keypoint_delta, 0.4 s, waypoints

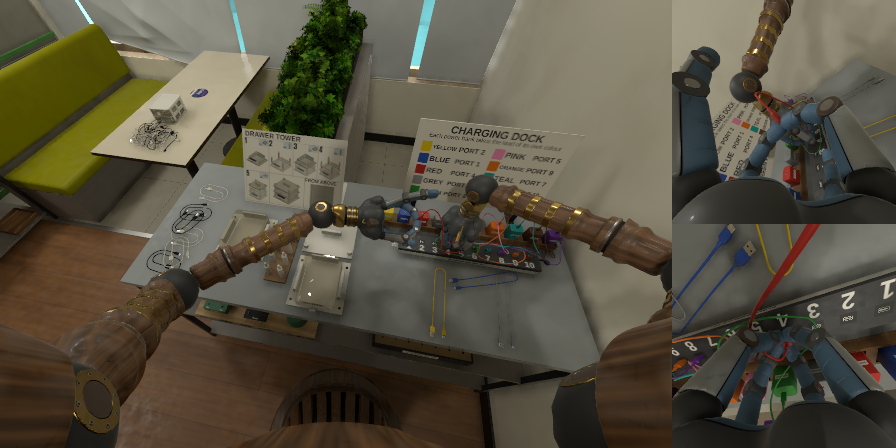R 420 822 511, 6 100 1, -26 0 96, 4, tips 0 -10 177, 12 -3 180, -3 13 179, -12 -1 178. L 239 606 446, 100 0 -9, -9 0 -100, 0, tips 0 8 161, 115 0 177, 0 -8 161, -115 0 177. Base. Head 0 54. Camera 887, 0 81 59, 100 0 0

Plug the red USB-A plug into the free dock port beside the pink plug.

R507501502492500500494500491t500508496i482504490m503485492r514501492 L500500500t500490492i500500500m500516487r499500500 B500500500 E500500
